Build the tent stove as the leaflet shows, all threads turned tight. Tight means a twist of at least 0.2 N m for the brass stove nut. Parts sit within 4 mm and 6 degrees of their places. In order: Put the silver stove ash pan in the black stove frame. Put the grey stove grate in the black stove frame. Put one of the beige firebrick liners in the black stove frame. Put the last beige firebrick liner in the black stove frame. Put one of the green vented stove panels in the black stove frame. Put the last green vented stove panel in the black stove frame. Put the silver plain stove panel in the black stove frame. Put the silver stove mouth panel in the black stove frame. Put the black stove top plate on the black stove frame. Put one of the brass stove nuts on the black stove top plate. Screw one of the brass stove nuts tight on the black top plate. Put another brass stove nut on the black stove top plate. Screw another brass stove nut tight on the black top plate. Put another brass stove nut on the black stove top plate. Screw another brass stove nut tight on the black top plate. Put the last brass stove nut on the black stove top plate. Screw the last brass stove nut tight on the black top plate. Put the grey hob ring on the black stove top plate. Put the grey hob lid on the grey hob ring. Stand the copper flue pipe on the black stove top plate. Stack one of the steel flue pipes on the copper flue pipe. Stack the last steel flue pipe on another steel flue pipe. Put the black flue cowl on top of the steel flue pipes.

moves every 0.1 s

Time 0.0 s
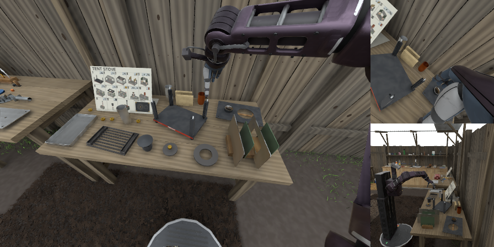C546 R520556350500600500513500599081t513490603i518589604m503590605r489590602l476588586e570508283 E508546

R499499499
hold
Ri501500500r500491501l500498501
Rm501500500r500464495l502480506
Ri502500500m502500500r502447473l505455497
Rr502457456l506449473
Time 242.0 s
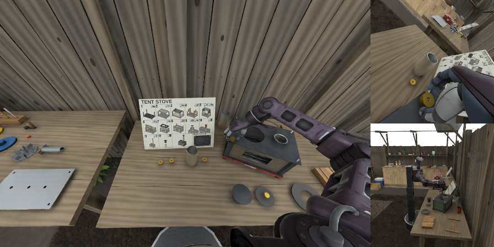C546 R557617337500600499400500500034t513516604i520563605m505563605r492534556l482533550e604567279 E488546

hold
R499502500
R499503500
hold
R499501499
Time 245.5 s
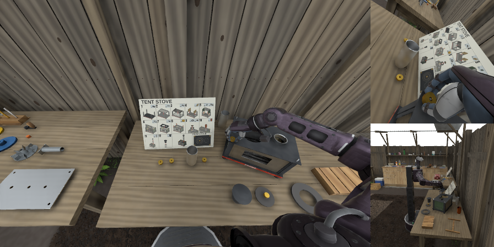C546 R557618337500600500412500547016t511525604i521552605m506556605r492536547l482535543e609562271 E488546

hold
R499499501
Rt508528488
R499499501500505500500
R499499501500512500500
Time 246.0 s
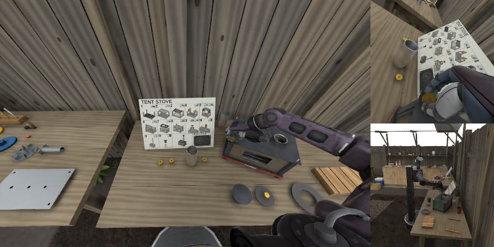C546 R557618337499600500414500551016t513524604i521552605m506555605r492536547l482535543e609562271 E488546

R499499501500514500500
hold
R500499501500504500500t508529486
hold
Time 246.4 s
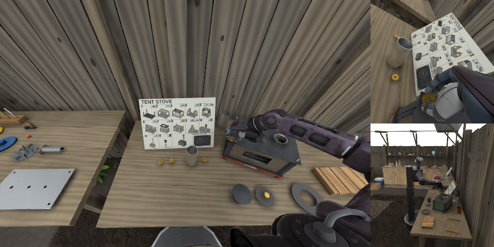C546 R557618337499600500419500559016t513525604i521552605m506556605r492536547l482535543e610561270 E488546

hold
R499499501500504499500t508531485i497489496m498482492
R499499501501507500500
R499499502501506500500
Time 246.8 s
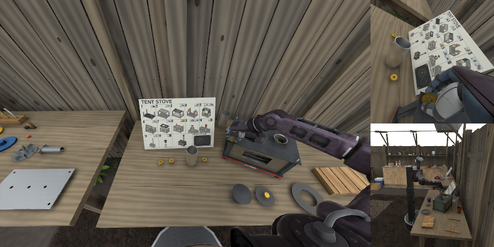C546 R557618337499600500422499563016t513525604i520552605m506556605r492536547l482535543e610561269 E488546

hold
hold
R500499502500504500500
R500499502500506500500
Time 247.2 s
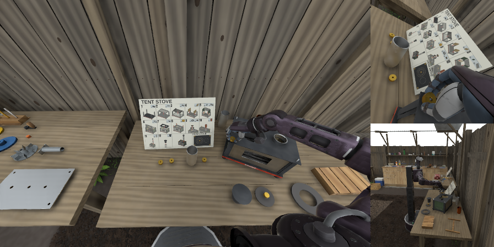C546 R557618337499600500424499565016t513525604i520552605m506556605r492536547l482535543e610561269 E488546

R500499502500506499500
hold
hold
hold
R500499502500504500500
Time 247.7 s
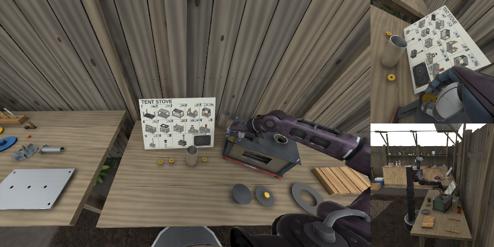C546 R557618337500600500427500568016t513525604i520552605m506556605r492536547l482535543e610560269 E488546

R500499502500506500500
R500499502501506500500
hold
hold
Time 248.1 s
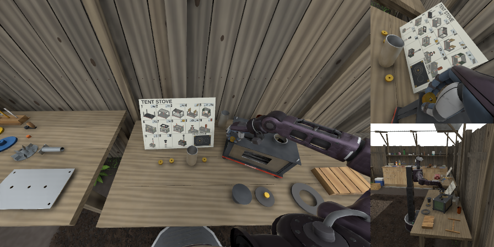C546 R557618337499600500430499572016t513525604i520552605m506556605r492536547l482535543e611560268 E488546

hold
Rt505516495i499495498m499490496
R500498502t501500500i500499500m500499500
Rt500498500i500502500m500502500
Rt500497500i500504500m500504500
Rt500493500i500509500m500508500r500500501l500500501
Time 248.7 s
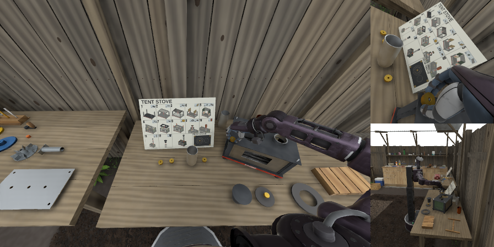C546 R557617337499600500431499572023t513521604i520555605m506558605r492536547l482535543e611560268 E488546

Rt500493500i499509500m499505500r500497503l501498502
Rt500495500r500499504l500499504
Rt500499500i500502500r500498504l500499503
Rr500499505
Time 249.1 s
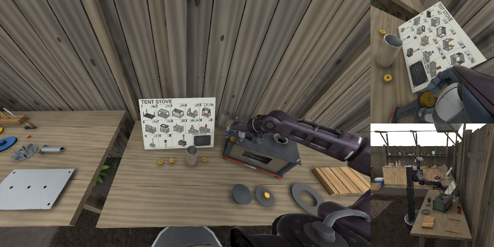C546 R557617338499600500431499572035t512515604i520563605m506563605r492534551l482533546e611560268 E488546

Rl500500501
Rr500501503l500500501
Rr500500501l500500501
Rr500500501l500500501
Rl501500503
hold
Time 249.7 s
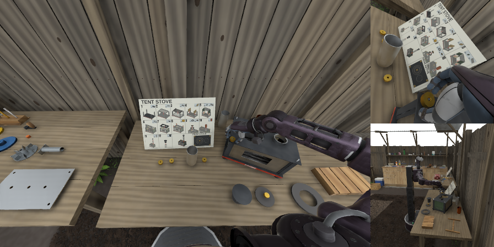C546 R557617338499600500431499572035t513516604i520563605m506563605r492534555l482533549e610560268 E488546

hold
R499495499
R499490499
R499487500
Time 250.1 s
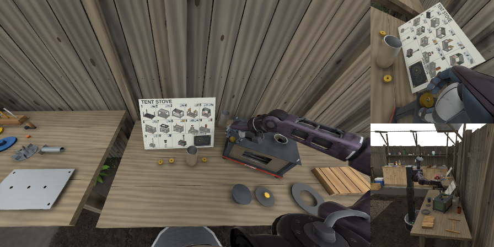C546 R557616337499600500431499572035t513516604i520563605m506563605r492534555l482533550e611559268 E488546

R499489500
R499493500
hold
hold
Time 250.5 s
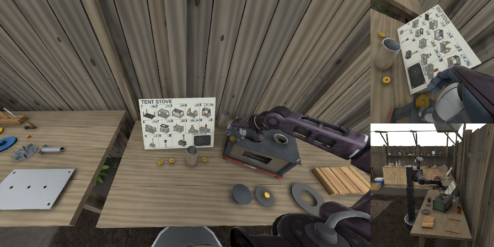C546 R557613338499600500431499572035t513516604i520563605m506563605r492534555l482533550e611559267 E488546

hold
Ri500501501
Rt500494501i499508501m500504500r500499504l500499501
Rt500485501i498514501m499513501r499501521l502496510
Rt500478499i498521499m498521500r497523542l499508531
Rt500480498i498518498m498521499r496551541l494535539
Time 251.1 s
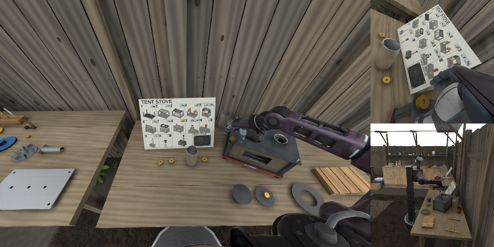C546 R557613338499600500431499572070t512498605i518582606m504579606r490543590l483533574e611559267 E488546

Rm499514499r499550524l493555523
Rr501530505l493546504
Rr501514498l499522495
Rr500508498l500508496
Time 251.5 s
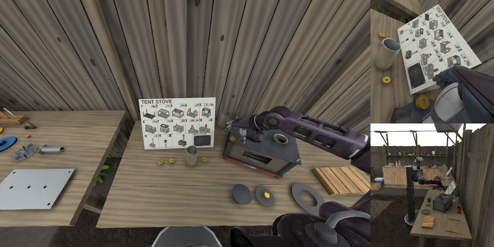C546 R557613338499600500431499572081t512490603i517589604m504589605r490586603l476585587e611559267 E488546

R495494499t500511501i500488501m500489500r500491499l501492503
R489486499r500489500l501494503
R473480497t500514501i500488500m500489500r500489500
R455482495499499499500t500512500i500490500m500489500r500489500l501489502e490508522
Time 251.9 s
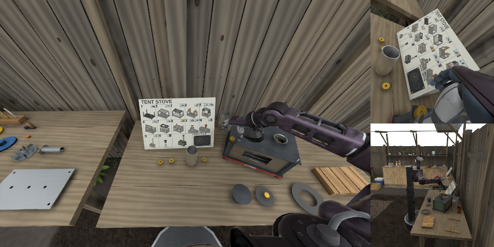C546 R550608337499600500431499572060t512503605i517575605m504577606r490576602l477579590e610559269 E488546

R440488494t500512500i500489500m500488500r500489500l500490502e483514533
R432494494t500504500i500496500m500490500r500496500e477521539
R431502494t500504500i500496500r500496500l500496500
R432508493m500499500
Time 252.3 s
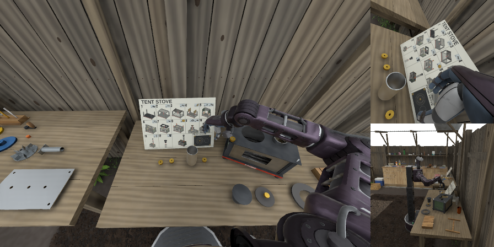C546 R528606335500600499430501572044t512511605i517568606m504566606r490568602l477569592e601567283 E488546

R433515493t501516498i500490499m500497499
R434522493501499500500t500504499i500497499
R437529493t500499500i500501500m500499500
R439534493500499500500
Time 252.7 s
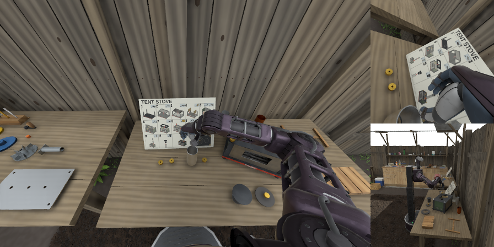C546 R503614332501600500430500571033t513518604i517563605m504564605r490566602l477567592e584579298 E488546

R442537493
R445540494
R447543494
R449546494e454527501
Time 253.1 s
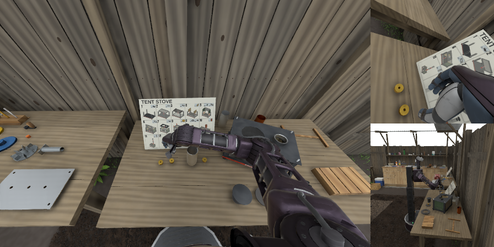C546 R479631330501600499430501571037t513515604i517565605m504564605r490566602l477567592e564592302 E488546

R454546494501499500500
R463543495
R476535497
R487525498
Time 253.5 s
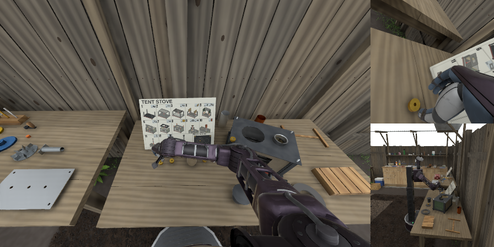C546 R467646329501600500429501571037t513515604i517565605m504564605r490566602l477567592e550600301 E488546

R495515499
hold
hold
hold
R501507500
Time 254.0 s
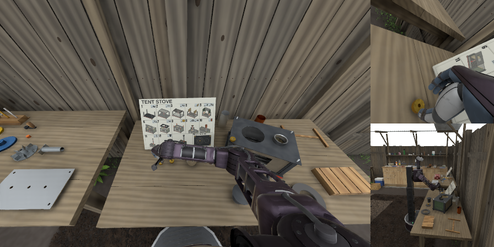C546 R465649329501600500429500570037t513515604i517565605m504564605r490566602l477567592e548602300 E488546

R501515499
R501520499
R500519499
R500516500
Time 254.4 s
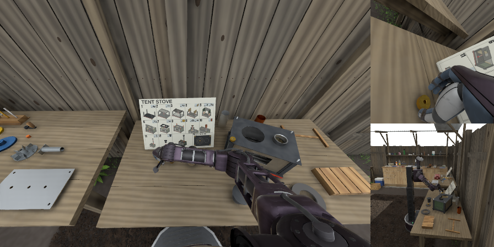C546 R466656329501600500429501571037t513515604i517565605m504564605r490566602l477567592e548604298 E488546

R500512499
R500506499
hold
hold
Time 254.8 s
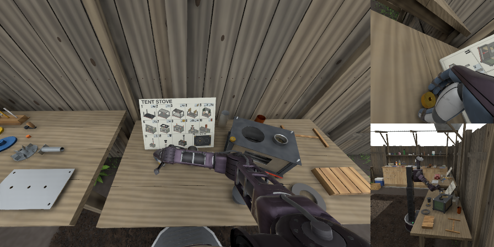C546 R466659328500600500429500571037t513515604i517565605m504564605r490566602l477567592e548606296 E488546

hold
Rt500510500i500489500m500489500r500488500l500489500
Rt500505500i500497500m500498500r500493500l500493500
Ri500496500m500496500l500497500
Rt500504500i500495500m500495500r500496499l500496500
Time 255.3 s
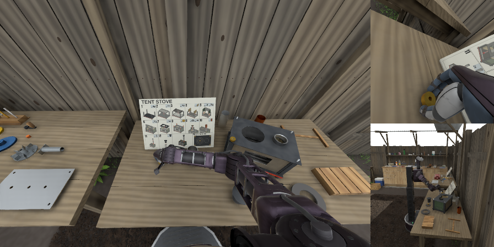C546 R466659328500600500429500571026t513520605i517559606m504559606r490558603l477560592e548605296 E488546

Rm500494500
Rt500504500
Rt501505499i500497499m500499499r500495500l500495500
Rt501512497i500494498m500498499
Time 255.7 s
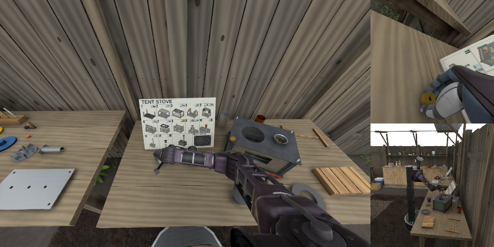C546 R466659329500600500429500571020t512522605i517555606m504554606r490553602l477555592e548605296 E488546

Rt501515495i500492497m500497498
Rt501513496
Rt502514496i499489497m500495499r500498500l500498500
Rt502515496i499488497m500495499
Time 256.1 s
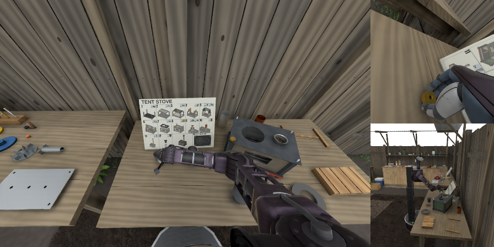C546 R466659328501600500429500571018t512525604i518556605m504554605r490550602l477552592e548605296 E488546

Rt502516495l500498500
R499498499t502515496
R499491499t502512497i500490498m500496499
R499482500t501510497i500492498m500497499
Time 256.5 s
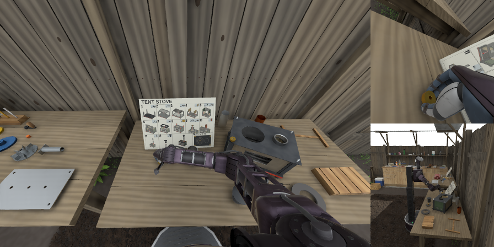C546 R466658328501600500429501571018t513524604i518556606m503554605r490549602l477550592e548605297 E488546

R500472500t501508498i500493498m500498499
R503465501500501500500t501506498i499494498m500499499e507485511
R511455504500503500500t501504499i499495499e513480514
R520447509500504500500e520475515
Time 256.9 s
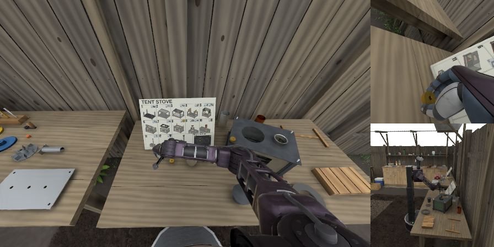C546 R467648329500600500430500571019t513523604i518555606m503554605r490549602l477550592e551600301 E488546

R533448514500505500500t501508498i500493498
R543454519500505500500t501510498i500492498
R552466522500505500500m501498500r500499500
R556475525500506500500
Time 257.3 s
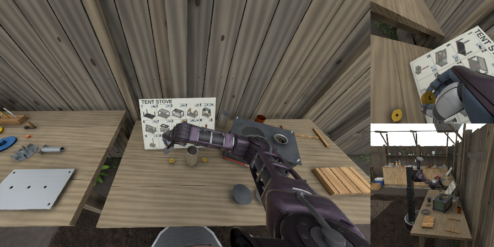C546 R483628336500600500435500576018t513523604i518555606m503554605r490549602l477550592e564590303 E488546

R559482526500506499500
R559486526499507499500t500507498i499493498
R560488526500507500500t500505499i499494499m500499500e540478485
R561488527500507500500t500504499i500495499e537477484
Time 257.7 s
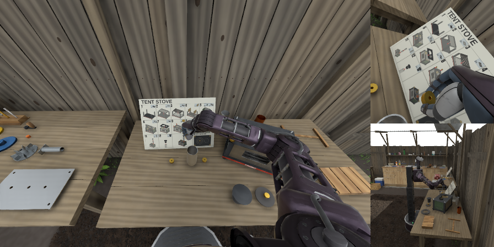C546 R506622346500600499442500582019t512523604i517555606m504554606r490548602l477550592e581583298 E488546

R561488527500507500500
R560488526500507499500t501503500i500496499
R559488525500507499500
R560488526501506500500i499497499
